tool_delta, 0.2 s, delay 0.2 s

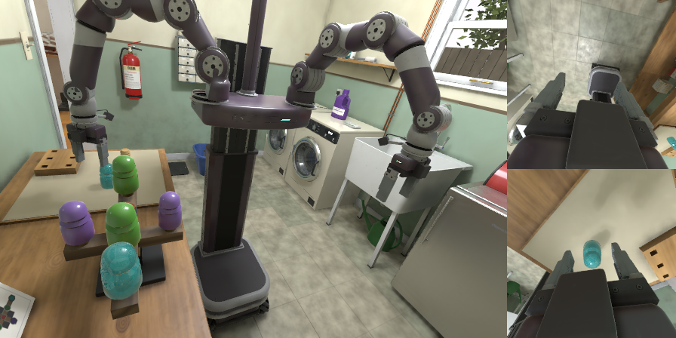R -487 408 712, 0 100 -1, -99 0 10, 72. L 461 311 571, 0 100 0, -91 0 -40, 94. Base. Camera 1351, 7 45 89, 99 -15 0

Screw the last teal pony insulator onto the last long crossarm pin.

R500500500 L500500500500500500500 B453533498
